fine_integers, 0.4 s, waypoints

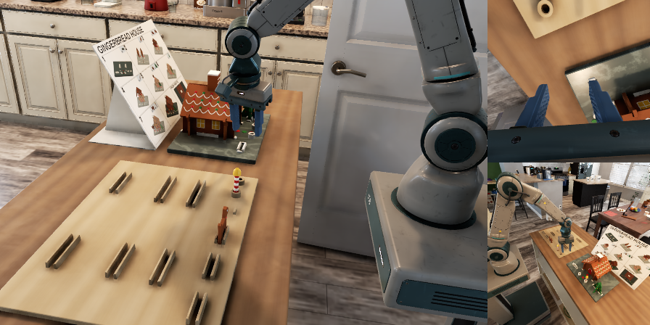R 472 -138 120, -6 -21 -98, 95 -30 0, 48. Base. Camera 363 773 513, 11 -88 -47, -99 -15 6
47247,-13762,11996,24159,17736,-2683,4836,0,0,0

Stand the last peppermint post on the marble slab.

47171,711,10729,20388,20239,-3557,4836,2,1,2
